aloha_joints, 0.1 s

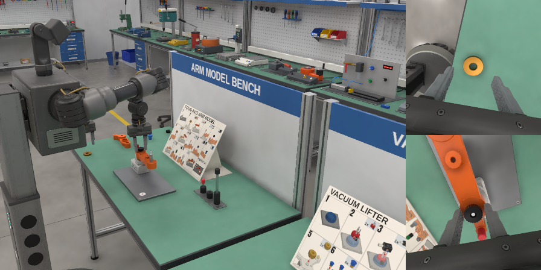R joints 99 -7 -114 94 -65 7 110, 454 29 138, 0 0 -100, -99 17 0, 37. L joints 89 71 -123 131 -63 -22 56, 305 415 66, 0 0 -100, 100 0 0, 66. Torso joints 789. Base. Camera -312 -1655 907, 52 77 -36, 83 -56 0
[1.545, 1.231, -2.141, 2.291, -1.105, -0.386, 0.970, 0.60, 1.720, -0.121, -1.985, 1.634, -1.134, 0.121, 1.923, 0.33, 0.789, 0.000, 0.000, 0.000]

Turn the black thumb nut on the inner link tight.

[1.542, 1.230, -2.142, 2.288, -1.101, -0.388, 0.967, 0.60, 1.761, -0.140, -2.047, 1.646, -1.060, 0.150, 1.454, 0.33, 0.790, 0.000, 0.000, 0.000]
